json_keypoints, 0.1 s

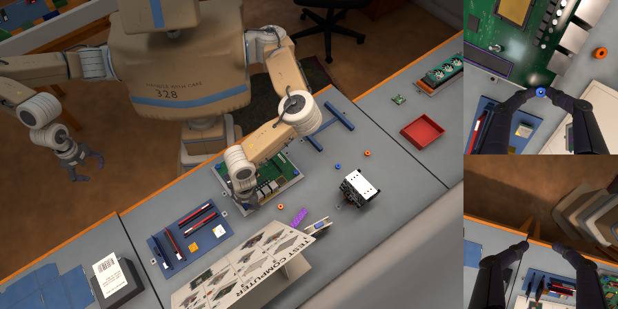R 309 -330 992, 0 0 -100, -71 70 0, 38, tips 0 -28 146, 0 27 147. L 418 156 842, 0 0 -100, 52 85 0, 11, tips 0 15 145, 0 -13 146. Base. Camera 762 171 1866, -47 -4 -88, 6 99 -8
{"right": {"points": [309.3, -330.2, 1112.2, 329.5, -350.3, 992.1, 288.4, -309.6, 992.3], "thumb": [0.0, -27.8, 145.6], "index": [0.0, 26.7, 146.7]}, "left": {"points": [417.3, 156.0, 962.2, 425.8, 169.2, 842.2, 409.5, 142.5, 842.2], "thumb": [0.0, 14.6, 145.3], "index": [0.0, -13.4, 146.0]}, "base": [0.0, 0.0, 0.000]}

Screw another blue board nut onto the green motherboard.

{"right": {"points": [309.2, -330.4, 1112.1, 329.6, -350.6, 992.0, 288.1, -309.6, 992.2], "thumb": [0.0, -28.0, 145.6], "index": [0.0, 27.1, 146.4]}, "left": {"points": [417.8, 155.4, 963.6, 424.6, 162.9, 843.6, 411.2, 147.6, 843.6], "thumb": [0.0, -17.8, 125.2], "index": [0.0, 31.8, 112.1]}}
